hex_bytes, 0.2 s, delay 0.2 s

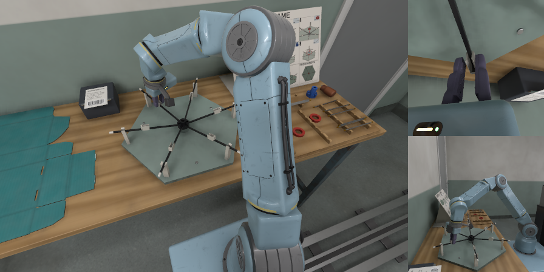R -168 450 558, -13 98 12, -66 1 -75, 16. Base. Camera 1267, 0 75 66, 100 0 0

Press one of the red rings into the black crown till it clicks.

81A80A77B80380180EC51800800800
